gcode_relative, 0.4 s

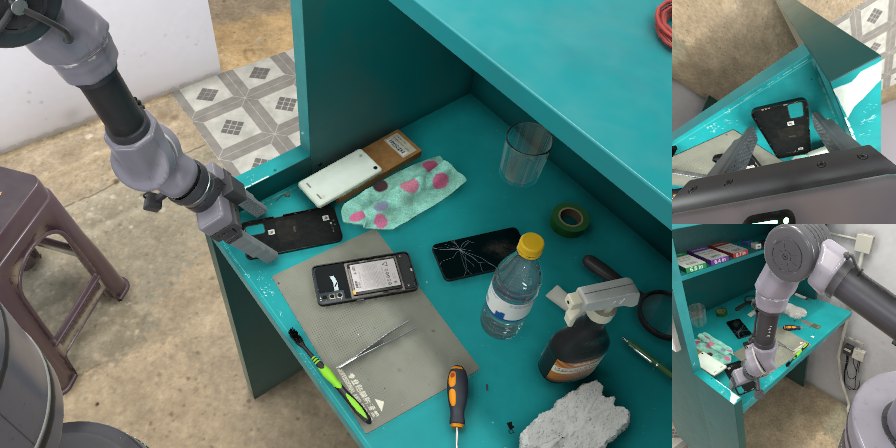R 406 -368 21, 22 -49 -85, 91 41 0, 86. Camera -207 -610 911, 59 11 -80, 18 -98 -1

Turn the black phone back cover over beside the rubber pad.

G91 G1 X0.0 Y0.0 Z-3.3 A0.0 B0.0 C0.0 S82.9
